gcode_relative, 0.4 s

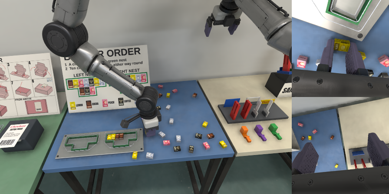R 269 -135 324, 37 0 -93, 0 -100 0, 94. L 7 200 17, 0 0 -100, 98 20 0, 25. Base. Camera -456 207 576, 78 0 -63, -6 -100 -6

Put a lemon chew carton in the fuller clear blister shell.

T2 G91 G1 X-1.0 Y0.3 Z11.8 A0.0 B0.0 C-0.2 S19.8
